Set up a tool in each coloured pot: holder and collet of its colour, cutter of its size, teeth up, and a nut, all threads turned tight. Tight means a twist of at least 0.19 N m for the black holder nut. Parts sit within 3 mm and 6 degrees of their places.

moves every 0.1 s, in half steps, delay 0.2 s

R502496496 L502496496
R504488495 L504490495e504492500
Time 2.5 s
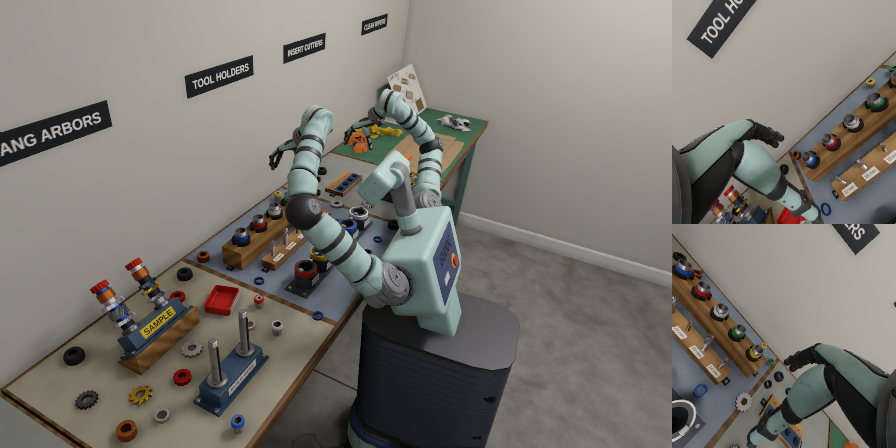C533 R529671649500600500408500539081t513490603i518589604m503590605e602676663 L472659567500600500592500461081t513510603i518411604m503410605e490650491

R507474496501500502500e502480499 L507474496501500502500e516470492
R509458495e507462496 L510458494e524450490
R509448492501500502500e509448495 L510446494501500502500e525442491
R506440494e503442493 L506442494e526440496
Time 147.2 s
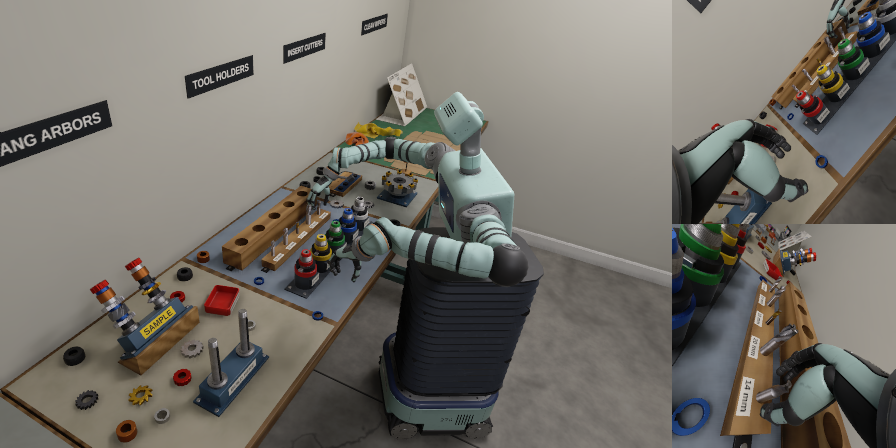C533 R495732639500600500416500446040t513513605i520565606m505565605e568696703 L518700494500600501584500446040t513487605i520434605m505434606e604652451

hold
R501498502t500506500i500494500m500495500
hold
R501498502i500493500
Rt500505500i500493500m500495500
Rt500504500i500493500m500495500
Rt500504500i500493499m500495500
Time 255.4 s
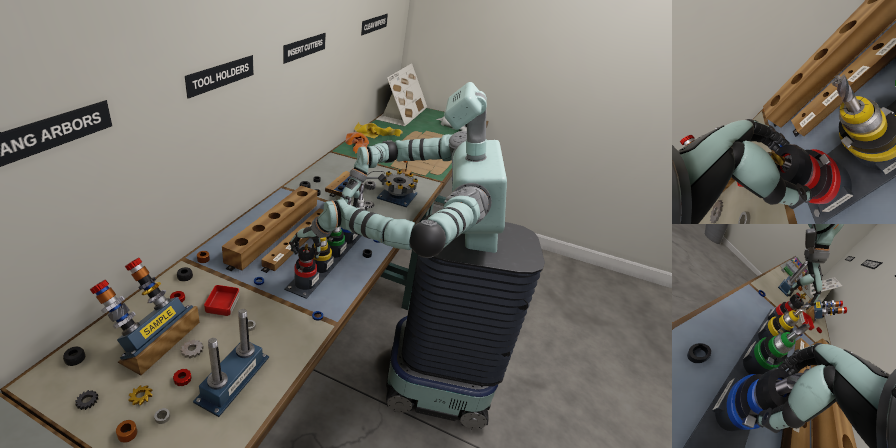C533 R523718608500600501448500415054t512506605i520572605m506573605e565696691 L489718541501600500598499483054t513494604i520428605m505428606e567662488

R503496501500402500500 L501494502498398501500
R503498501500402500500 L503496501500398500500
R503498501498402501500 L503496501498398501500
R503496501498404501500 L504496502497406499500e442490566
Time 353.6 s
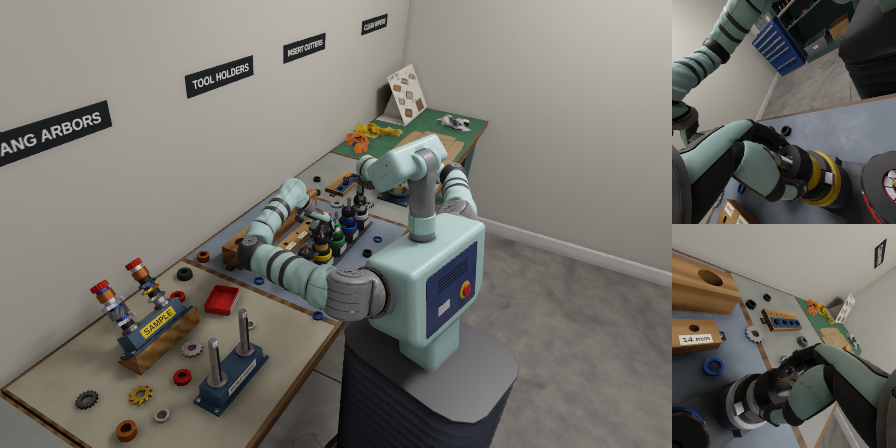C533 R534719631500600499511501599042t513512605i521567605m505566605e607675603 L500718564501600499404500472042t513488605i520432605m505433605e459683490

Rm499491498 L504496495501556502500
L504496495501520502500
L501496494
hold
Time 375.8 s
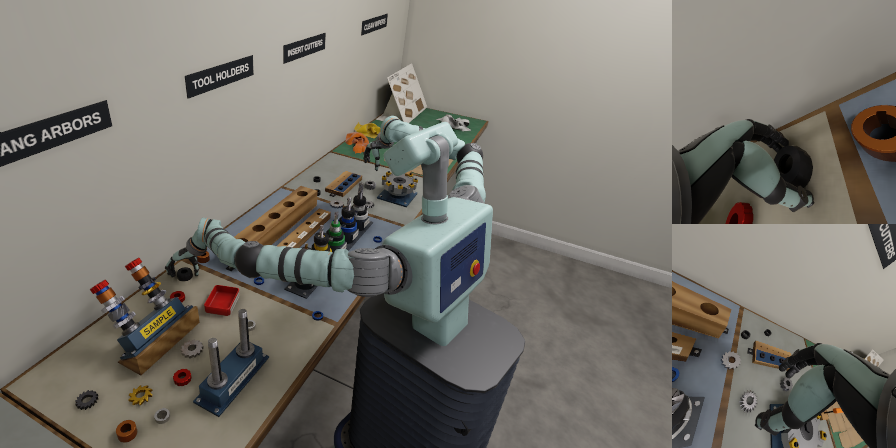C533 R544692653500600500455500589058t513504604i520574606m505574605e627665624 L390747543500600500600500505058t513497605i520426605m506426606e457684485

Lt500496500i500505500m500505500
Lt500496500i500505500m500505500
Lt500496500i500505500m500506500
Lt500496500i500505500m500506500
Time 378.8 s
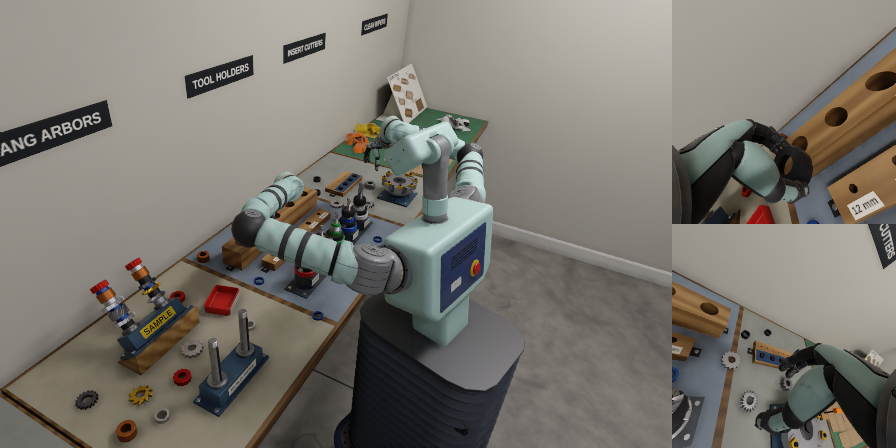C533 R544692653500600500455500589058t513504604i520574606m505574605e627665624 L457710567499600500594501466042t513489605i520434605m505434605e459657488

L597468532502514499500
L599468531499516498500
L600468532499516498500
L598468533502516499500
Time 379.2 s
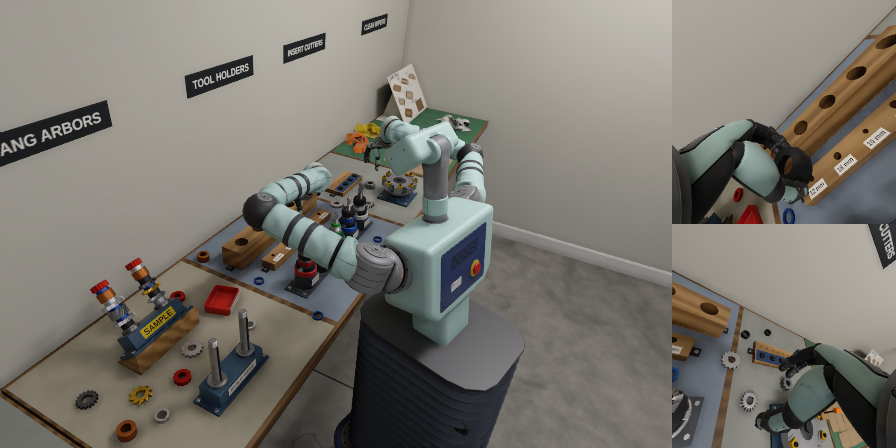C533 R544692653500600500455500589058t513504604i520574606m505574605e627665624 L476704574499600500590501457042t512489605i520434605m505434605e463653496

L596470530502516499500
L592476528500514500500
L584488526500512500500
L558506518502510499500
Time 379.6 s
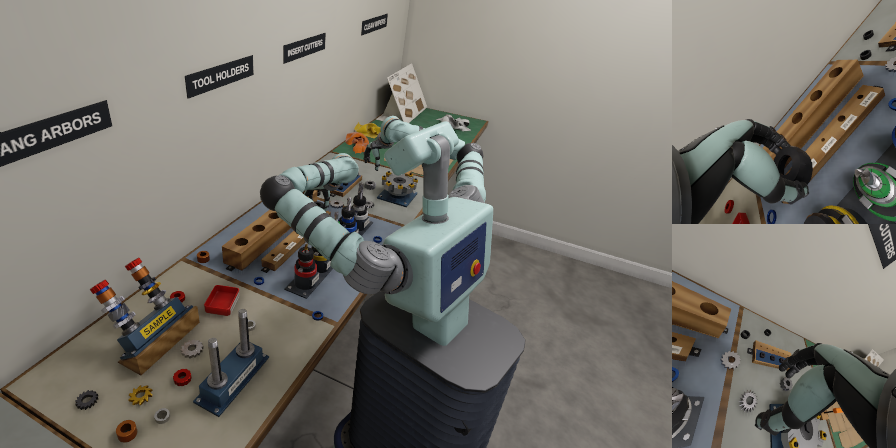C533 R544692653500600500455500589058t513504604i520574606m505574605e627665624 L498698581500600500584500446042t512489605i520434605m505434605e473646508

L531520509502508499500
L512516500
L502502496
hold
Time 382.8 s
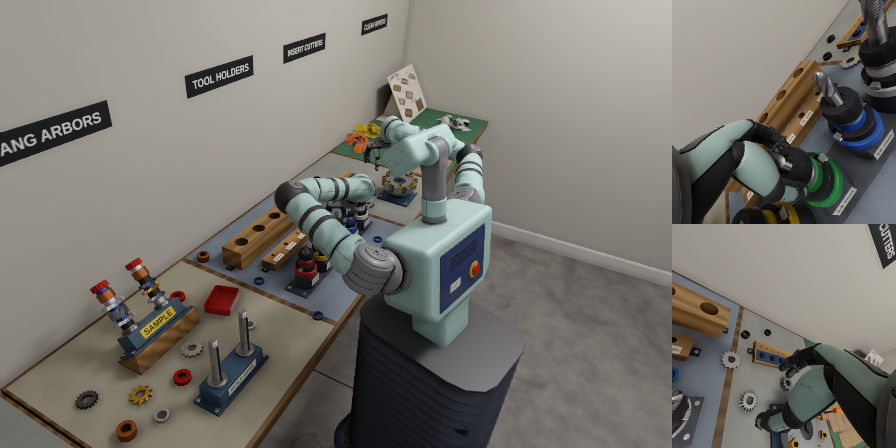C533 R544692653500600500455500589058t513504604i520574606m505574605e627667624 L511717586500600500580500440042t512489605i520434605m505434605e479657519

L500496496500508500500
L501496497500514500500
L501496497500526500500
L501496494502540499500
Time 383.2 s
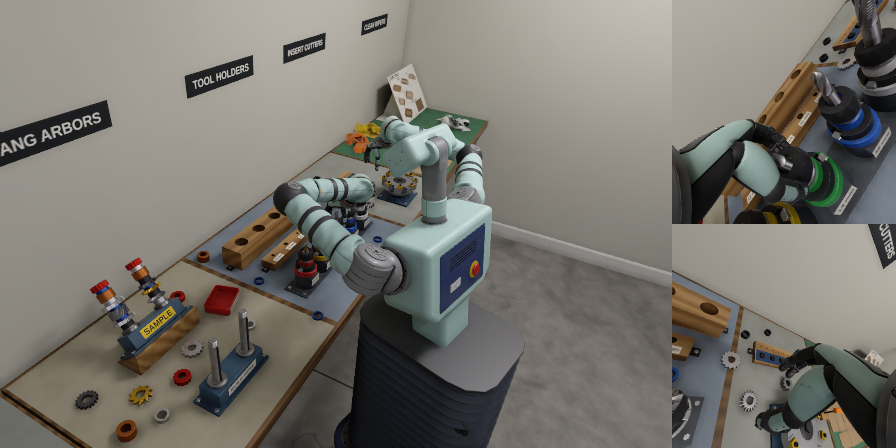C533 R544692653500600500455500589058t513504604i520574606m505574605e627667624 L511717586500600500576500435042t513489605i520434605m505434605e477658518

L501496494502564499500
L502496496500586500500
L503496493500596500500
L503498493500598500500
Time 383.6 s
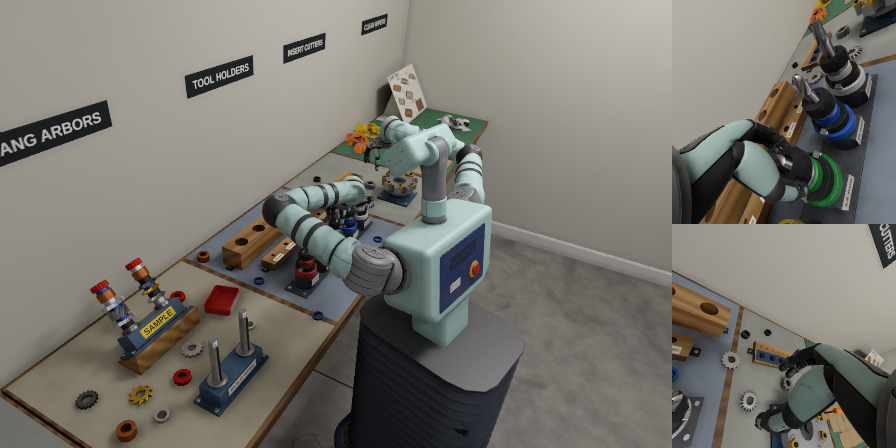C533 R544692653500600500455500589058t513504604i520574606m505574605e627667624 L512717586500600500538500408042t513489605i520434605m505434605e469667510

L503496493501598497500e478554464
L502496492501598497500
L502496492502598499500
L500496493500598500500
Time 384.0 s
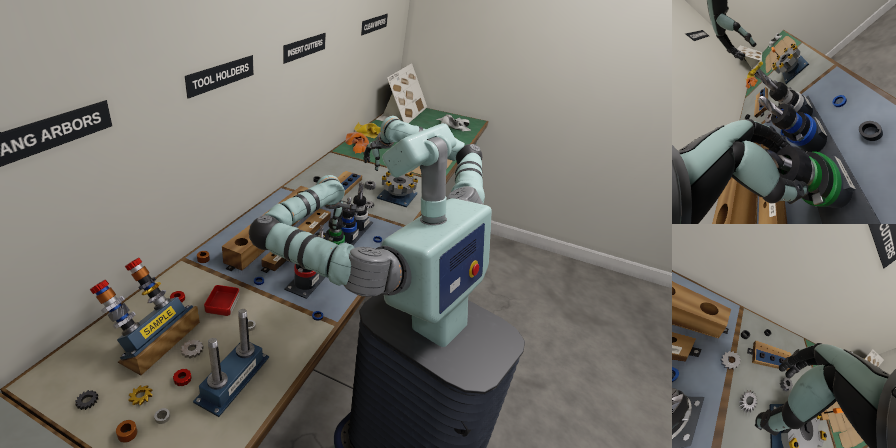C533 R544692653500600500455500589058t513504604i520574606m505574605e627667624 L512717586500600500466499406042t512488604i520434605m505433605e463678502

L500496493499600498500
L500496493499600498500
L500496493500598500500
L500496493500598500500
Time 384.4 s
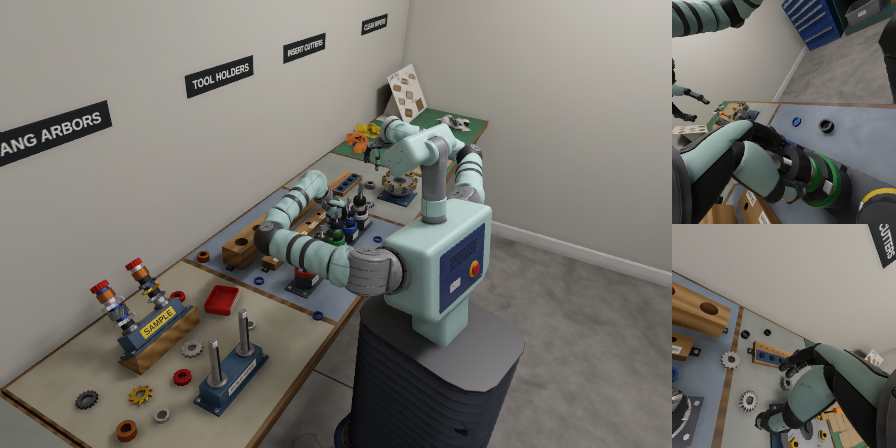C533 R544692653500600500455500589058t513504604i520574606m505574605e627667624 L512717585500600500411500455042t511488604i520434605m505433605e468683508

L500496493500598500500
L500494493500592500500
L501494494500556500500
L501494494498520501500
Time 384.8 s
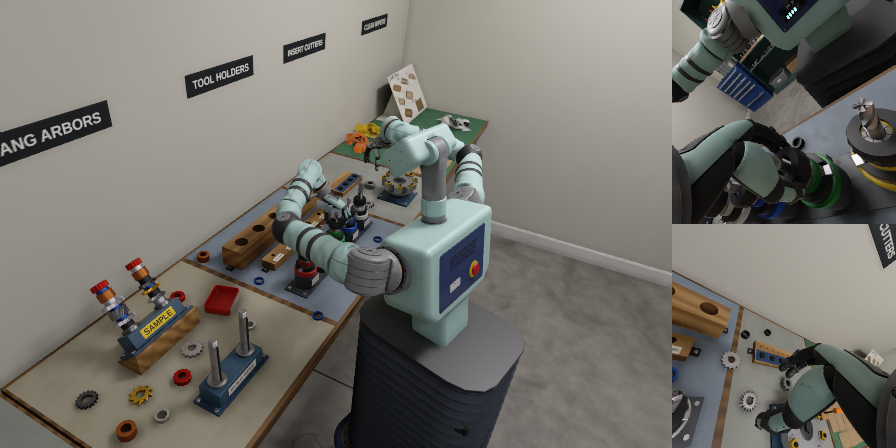C533 R544692653500600500455500589058t513504604i520574606m505574605e627667624 L511717585501600500403501526042t510489604i520435605m505433605e480681522

Lt503479496i499510499
hold
L501496494t503484497i499507499m500509498
L501496494501496502500t501494500i500502500m500503500
L500498496501494502500t500501500i500499500m500499500
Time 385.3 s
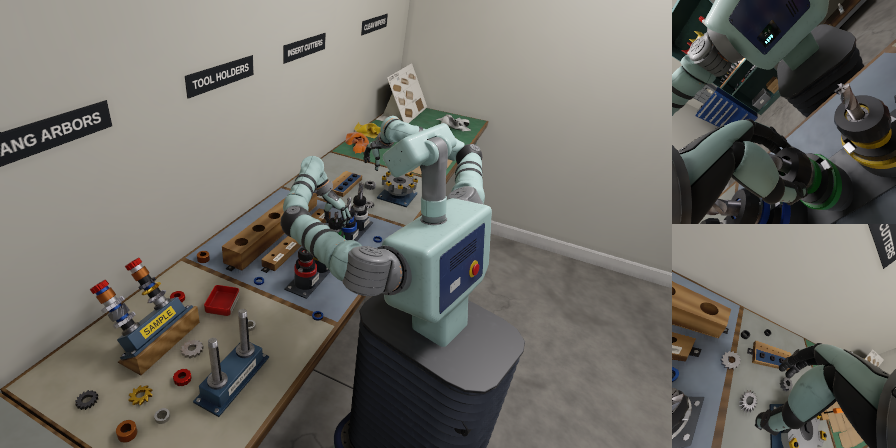C533 R544692653500600500455500589058t513504604i520574606m505574605e627667624 L511717585501600500406501534042t511489604i520435605m505434605e482680524

L501498497500484500500t500501500i500498500m500499500
L500498500500468500500t500501500i500498500m500498500
L499500498500438500500t500502500i500498500m500498500
L501498497500412500500t500504500i500495500m500495500
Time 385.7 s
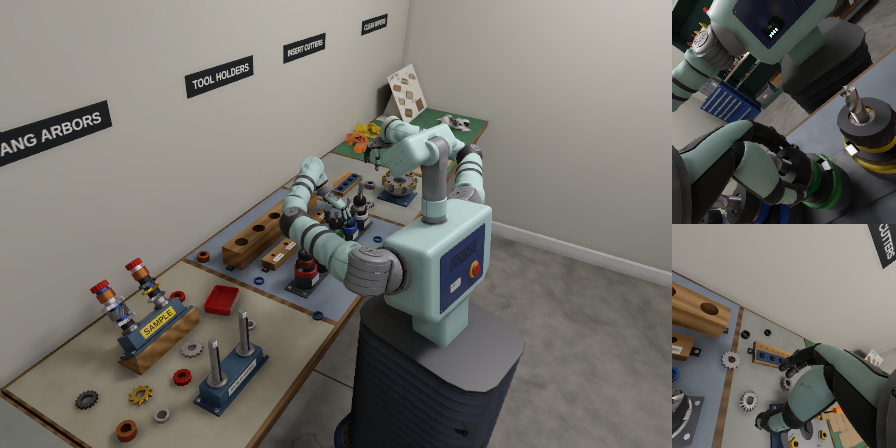C533 R544692653500600500455500589058t513504604i520574606m505574605e627667624 L511718585500600500402500521047t511491604i520433605m505432606e480681522

L500498496500400500500t501503500i499495500
L500496496500398500500t502501500m500498500
L501496497502398499500i500499500
L501496497502398499500
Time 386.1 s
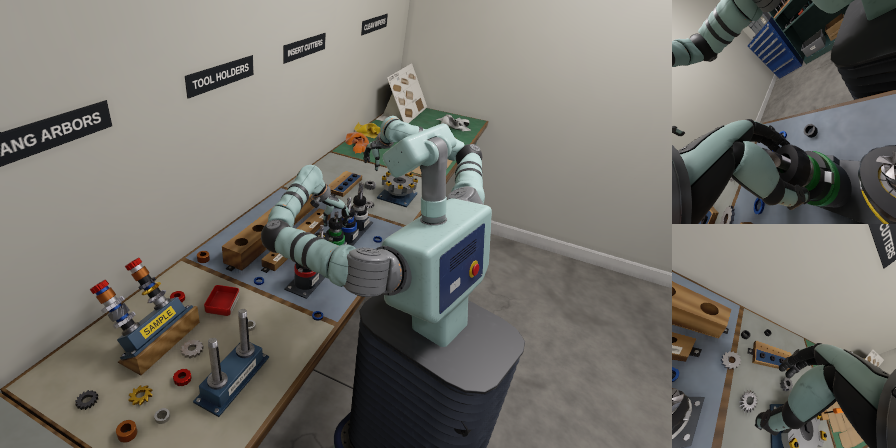C533 R544692653500600500455500589058t513504604i520574606m505574605e627667624 L511718585499600499408499460054t511494604i520428605m505427606e470684512

L502496496502398499500m501500500
L502496496502398499500e493462493
L501498497502398499500
L499496498502398499500
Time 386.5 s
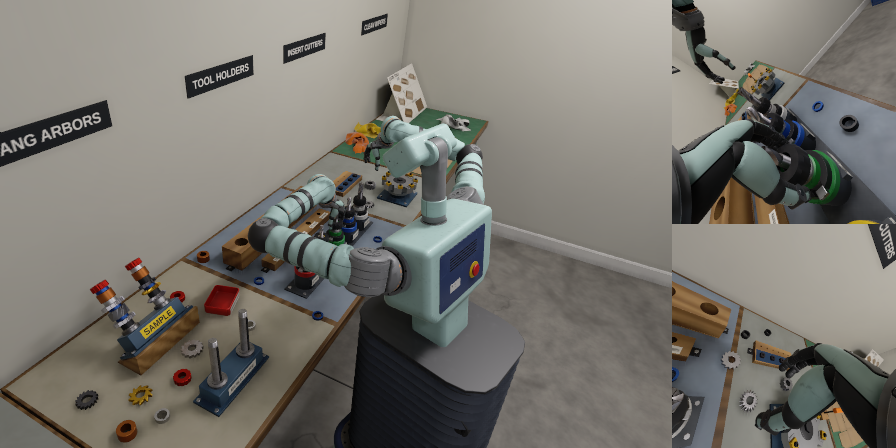C533 R544692653500600500455500589058t513504604i520574606m505574605e627667624 L511718585499600499463499407053t512494604i520428605m505428606e463677502

L502496499500398500500
L502496499500398500500
L499496498500398500500
L501496497500398500500
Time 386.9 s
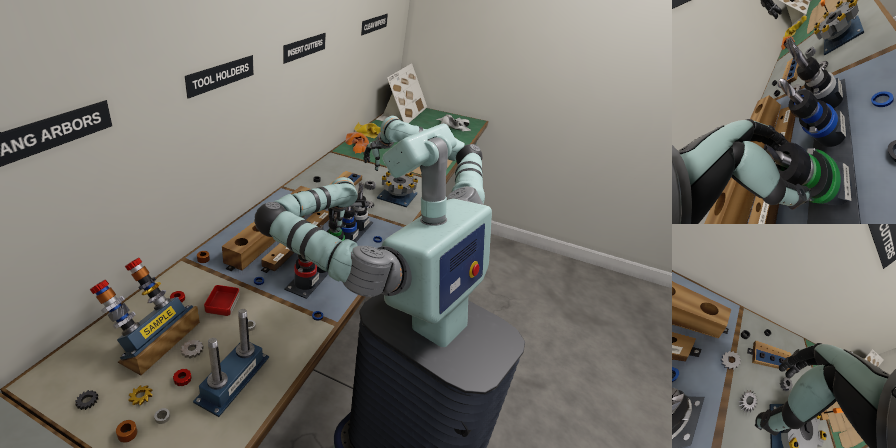C533 R544692653500600500455500589058t513504604i520574606m505574605e627667624 L511718585501600500547500412054t512494604i520428605m506427606e470665511

L501496497499396503500
L501494497499404503500
L501494497498440501500
hold
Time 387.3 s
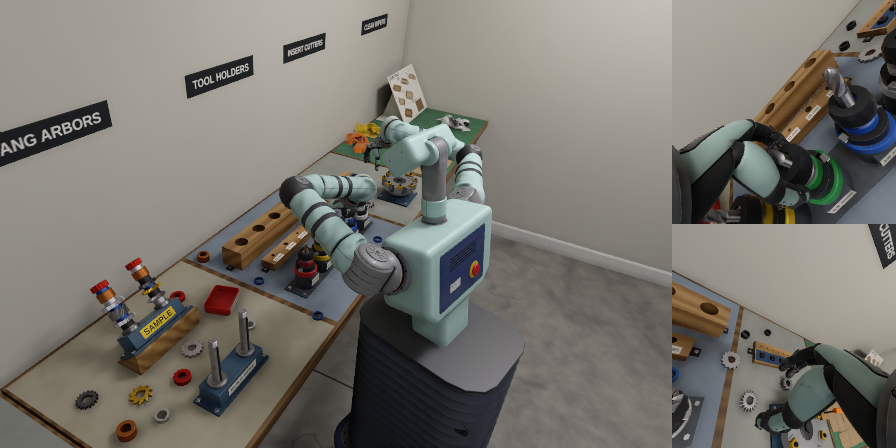C533 R544692653500600500455500589058t513504604i520574606m505574605e627667624 L511718586500600501595500468054t512494604i520428605m506427606e487651524

L500496496500496500500
hold
hold
hold
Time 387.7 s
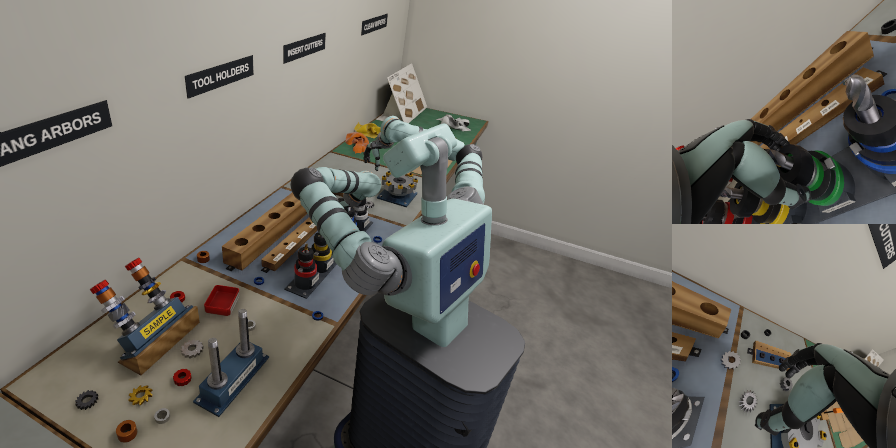C533 R544692653500600500455500589058t513504604i520574606m505574605e627667624 L511718585500600500597500477054t512494604i520428605m506427606e489649525

hold
L501498497
L501498497
hold
hold
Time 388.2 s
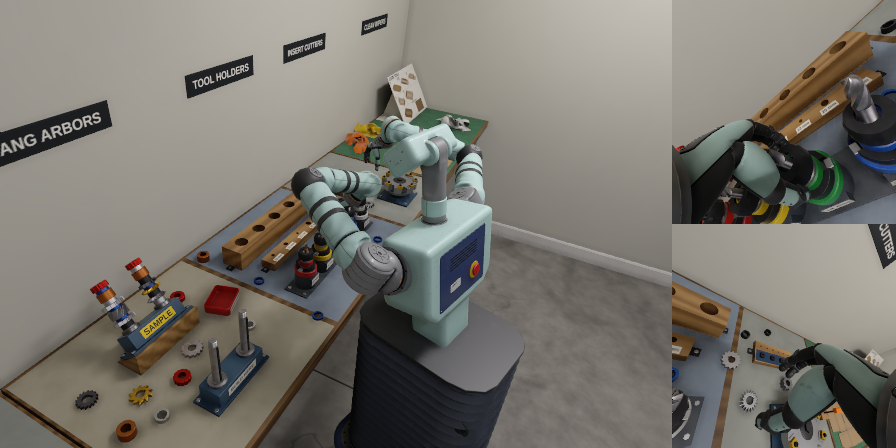C533 R544692653500600500455500589058t513504604i520574606m505574605e627667624 L511718586500600500597500477054t512494604i520428605m506427606e489649525

L501498497500502500500t500494500i500505500m500505500
L501498497500504500500
L501496497500508500500i500505500m500505500
L501496497500514500500t500496500i500499500
L501496497500526500500t500494500i499503500m500504499
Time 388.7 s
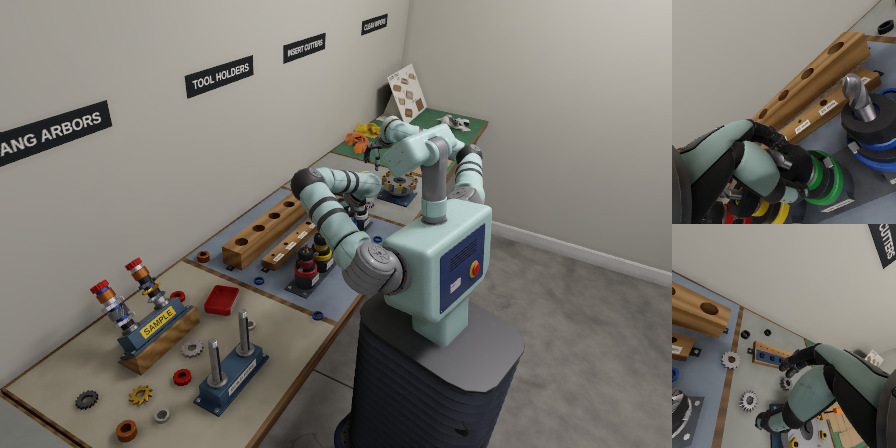C533 R544692653500600500455500589058t513504604i520574606m505574605e627667624 L511718586500600500597500474046t513490604i520431605m506431606e489650525

L501496497502540499500t501486498i499508499m499507498
L500498496502564499500t501480496i499512499m499511497
L500498496500586500500
L500498496500596500500t500479496i499512499m500512498
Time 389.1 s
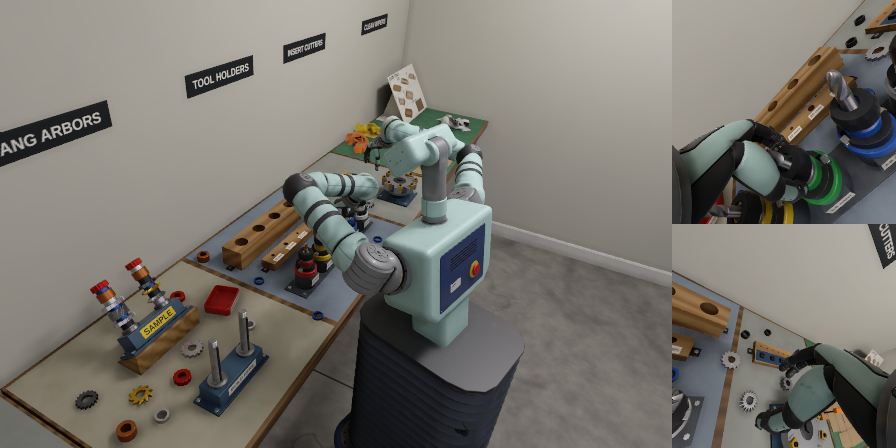C533 R544692653500600500455500589058t513504604i520574606m505574605e627667624 L512718586500600500583500444043t514487604i520432605m505432605e480655520

L500498496500600500500t500480496
L500498496500600500500
L500498496501598497500t499480496
L501498497501600497500
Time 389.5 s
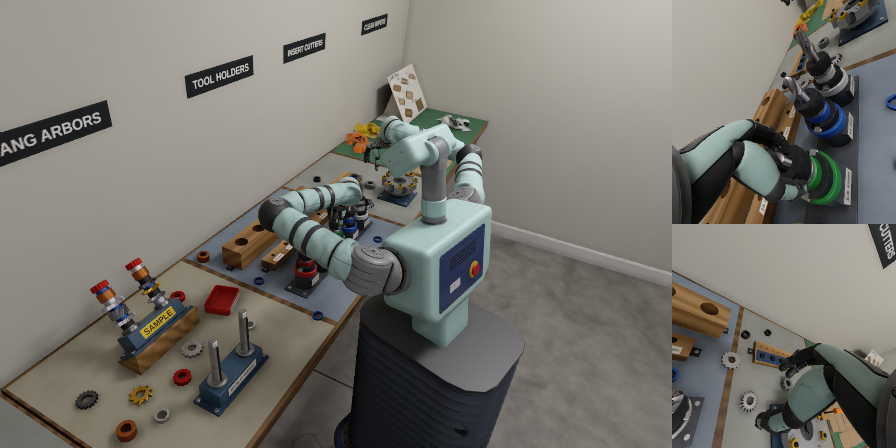C533 R544692653500600500455500589058t513504604i520574606m505574605e627667624 L511718586499600499523500403042t514487604i520432606m505432606e467669508

L501498497500600500500
L500498496500598500500e501546497
L501498497499598498500
L501498497499600498500
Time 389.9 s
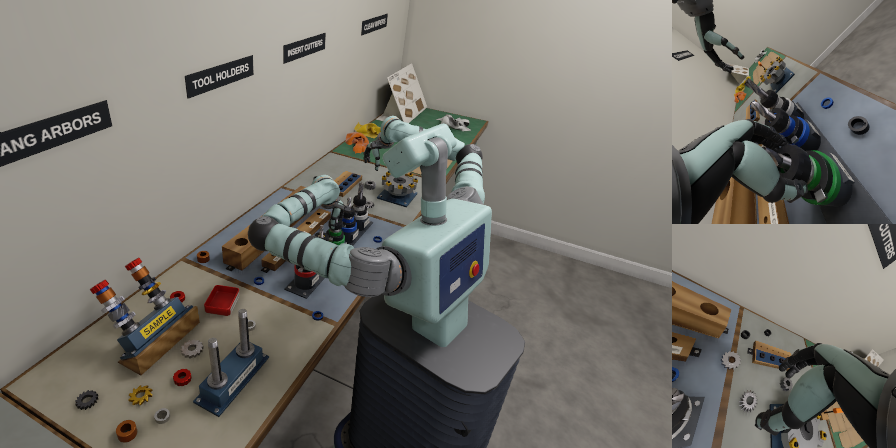C533 R544692653500600500455500589058t513504604i520574606m505574605e627667624 L511718586499600500450499413042t512487604i520432606m505432606e463678502

L501498497499600498500
L501496497499600498500
L502496496500598500500
L502496496503598501500
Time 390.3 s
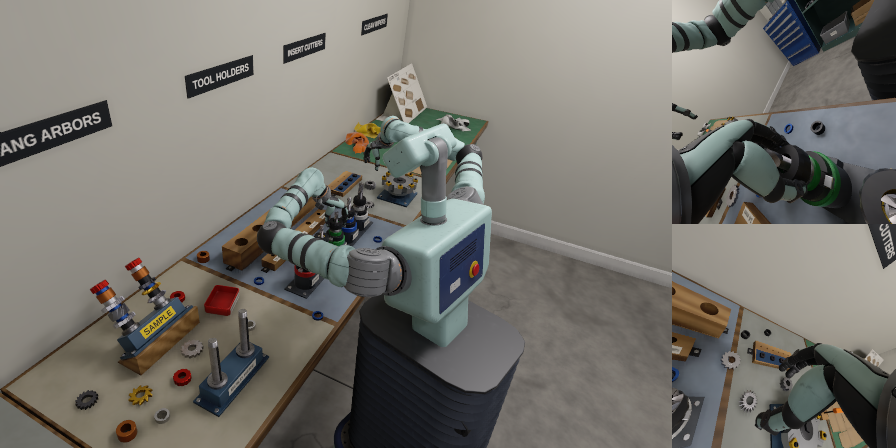C533 R544692653500600500455500589058t513504604i520574606m505574605e627667624 L511718586500600499407500462042t512487604i520433606m505432606e468683509

L502496496501592502500
L502496496501558502500
hold
hold
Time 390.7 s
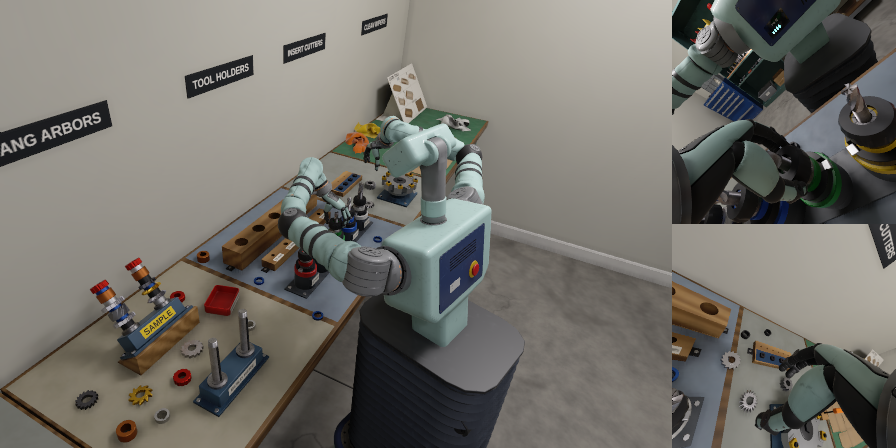C533 R544692653500600500455500589058t513504604i520574606m505574605e627667624 L511718586501600500405501533042t512488604i520434606m505433606e482680524

L502496496498500501500
L502496496
hold
Lt500483497i499507499m501508498
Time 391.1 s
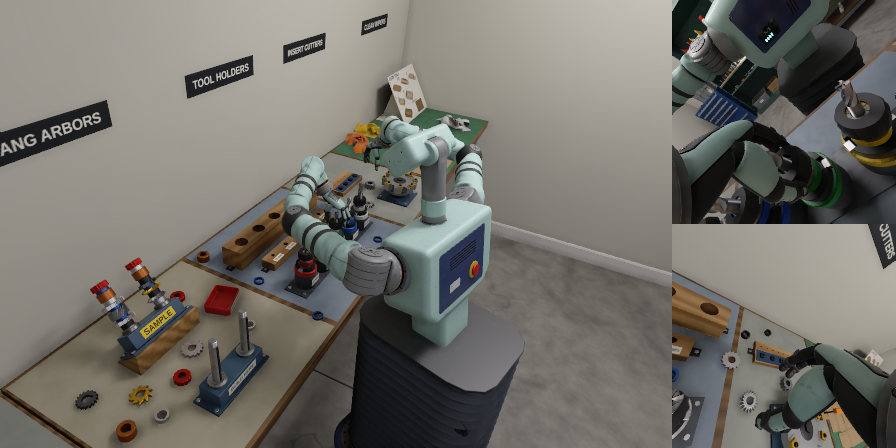C533 R544692653500600500455500589058t513504604i520574606m505574605e627667624 L511718586501600500406501534042t512488604i520434606m505433606e483680525

L502496496501498502500t500494500i500502500m500503500
L502496496501494502500t500501500i500499500m500499500
L501496494500482500500t500501500i500498500
L500498496500468500500t500501500i500498500m500498500
L498498497500440500500t500501500i500497500m500497500
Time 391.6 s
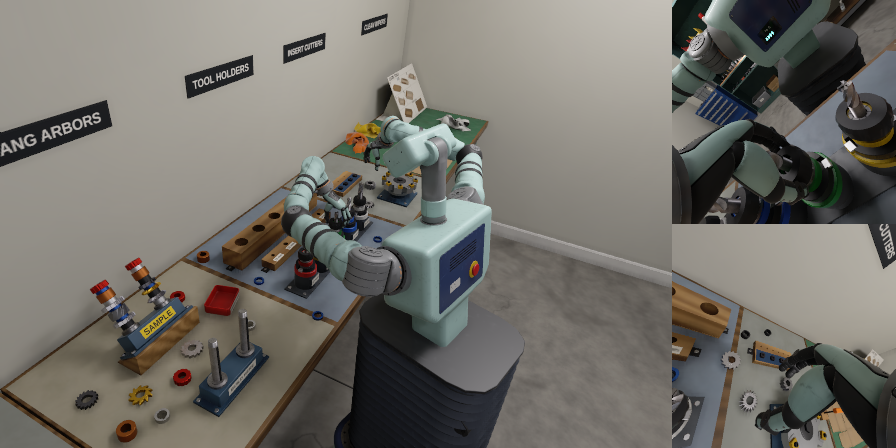C533 R544692653500600500455500589058t513504604i520574606m505574605e627667624 L512718586500600500405500530046t512491605i520433606m505433606e482680523

L500498496500412500500t501504500i500495500m500495500
L500498496500400500500t501503500i500496500
L500496496502398499500t501502500m500498500
L501496497502398499500
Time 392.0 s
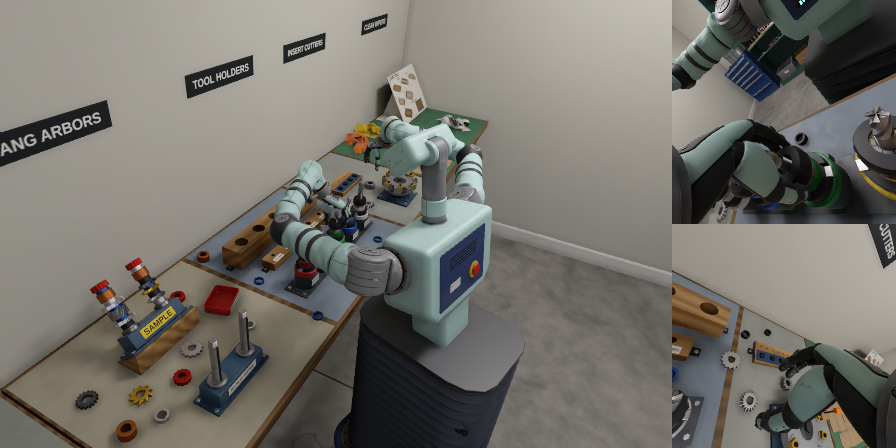C533 R544692653500600500455500589058t513504604i520574606m505574605e627667624 L511718586499600499402499479052t512493605i520429606m505429606e470683512

L501498497502398499500t500499500
L501498497502400499500
L501496497502400499500
L501496497500398500500
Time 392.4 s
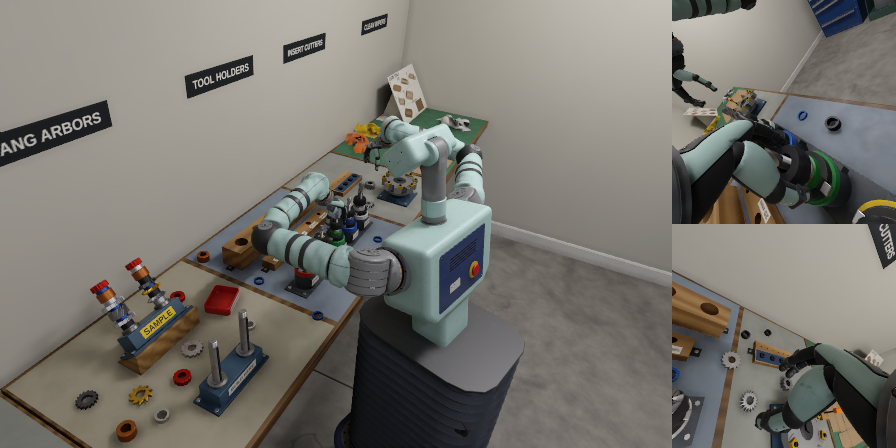C533 R544692653500600500455500589058t513504604i520574606m505574605e627667624 L511718586499600499445499416054t512494605i520428606m505428606e463677502

L501496497500398500500
L502496499502396499500
L502496499500396500500
L499496498501398502500
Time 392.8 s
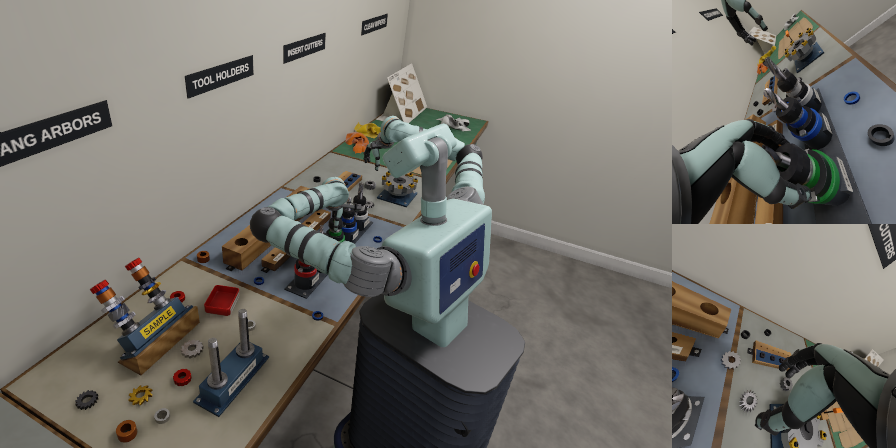C533 R544692653500600500455500589058t513504604i520574606m505574605e627667624 L511718585500600499509499400053t513494605i520428606m505428606e465668505

L499496498499398503500
L501494497498396501500
L501494497498404501500
L501494497499440503500
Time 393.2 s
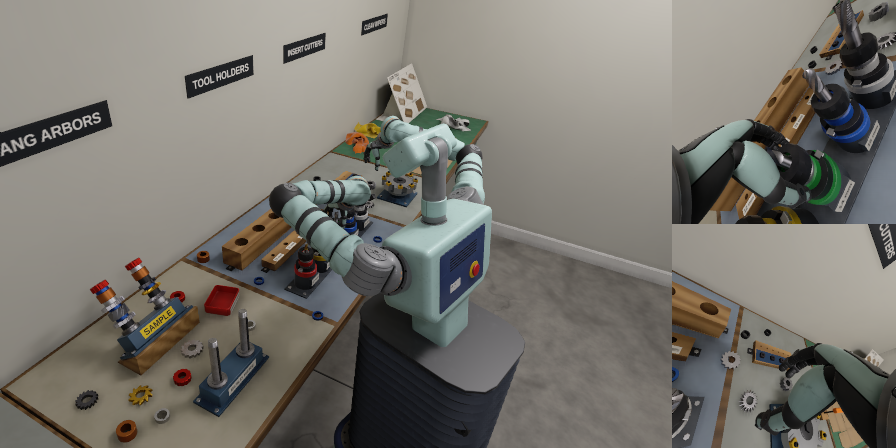C533 R544692653500600500455500589058t513504604i520574606m505574605e627667624 L511718586501600500577500436053t513494605i520428606m505428606e478656518

hold
hold
hold
hold
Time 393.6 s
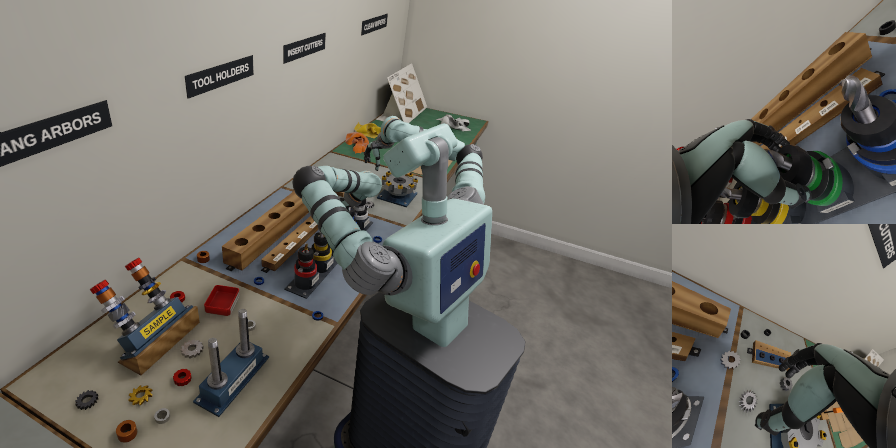C533 R544692653500600500455500589058t513504604i520574606m505574605e627667624 L512718586500600500597500477053t513494605i520428606m505428606e490648525

L502498496
Lt500495500i500503500m500505500
L501498497500502500500
L499496498500506500500i500503500m500506500
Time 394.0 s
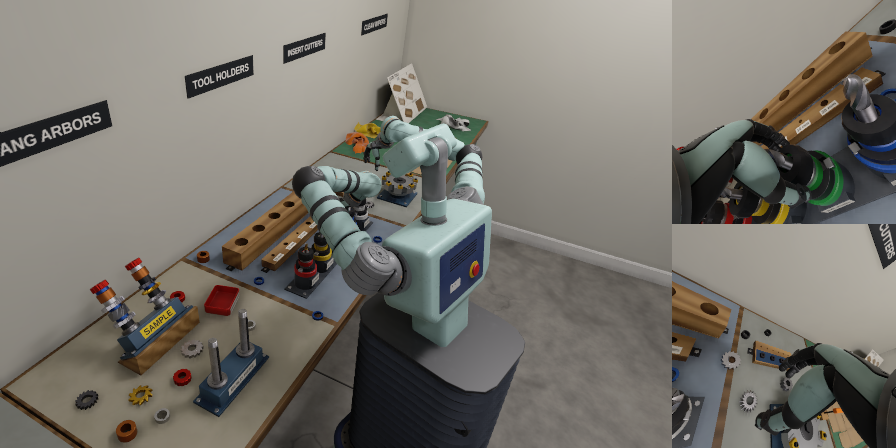C533 R544692653500600500455500589058t513504604i520574606m505574605e627667624 L512718586500600500597500476053t513493605i520428606m505428606e490648525

L500496496502510499500t500496500i500504500m500501499
L500498496502520499500t500501500i500504500
L501498497500532500500t500500499i500499500m500502499
L501498497500552500500t500492499i499502499m500506499
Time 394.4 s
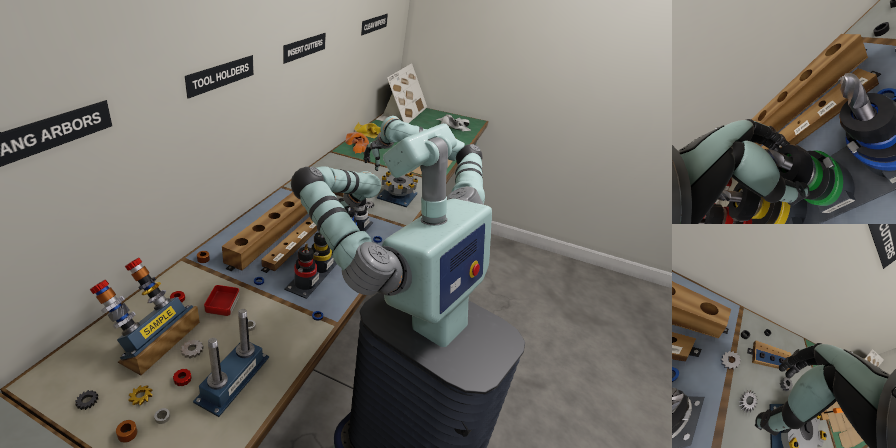C533 R544692653500600500455500589058t513504604i520574606m505574605e627667624 L511718586500600500596500470046t513490605i520431606m505431606e488649524

L501496497500576500500t501483498i499506499m500509498
L500496496500592500500t501479497i499510499m500511498
L500498496500598500500m500511497
L501498497500600500500t501480496i499511499m500513497
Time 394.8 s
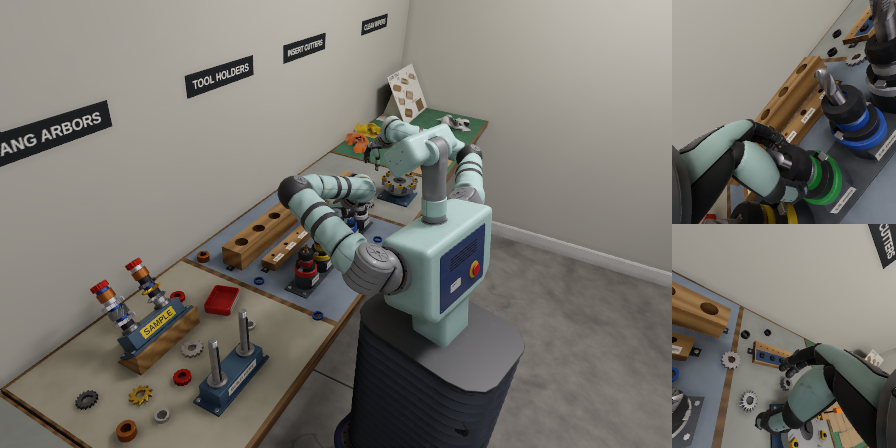C533 R544692653500600500455500589058t513504604i520574606m505574605e627667624 L512718586500600500572500430043t513488604i520431605m505433605e475658515

L502498496499600498500
L502498496501598497500m501513497
L502498496502598499500t500481496
L502496496500600500500e493550488
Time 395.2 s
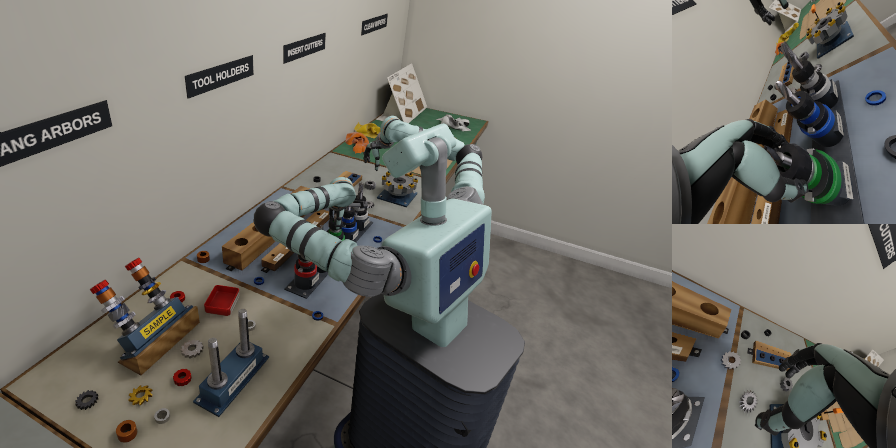C533 R544692653500600500455500589058t513504604i520574606m505574605e627667624 L511718586500600499504499400042t513487604i520432605m504433605e464671504

L502496496499600498500
L502498496499598498500
L502498496502600499500
L502496496502600499500
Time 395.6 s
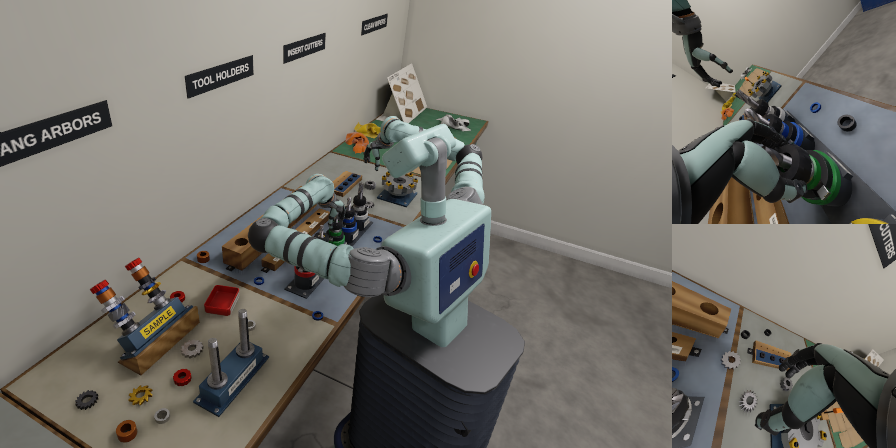C533 R544692653500600500455500589058t513504604i520574606m505574605e627667624 L511718586500600499435499424042t512487604i520432605m505433605e465680505

L502496496500600500500
L504496495501600502500
L503496493501600502500t503479496
L501496494501578502500
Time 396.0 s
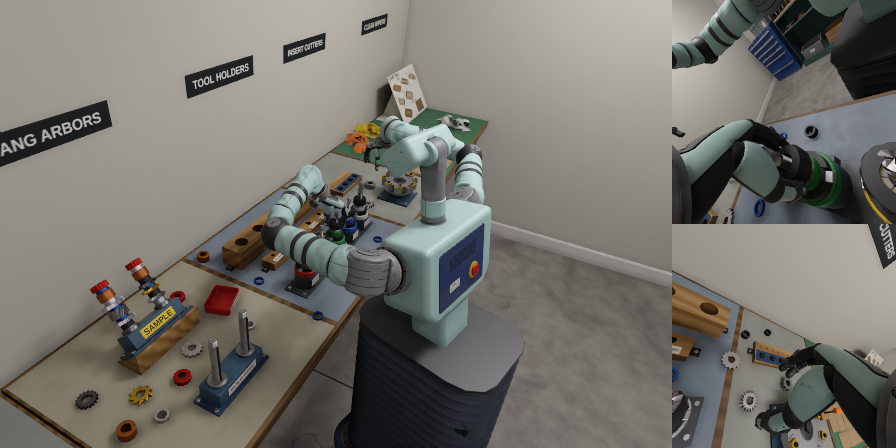C533 R544692653500600500455500589058t513504604i520574606m505574605e627667624 L511718586501600500402501480042t511488604i520433605m505433605e472683514

L501496494501536502500
L501496494499508503500
hold
hold
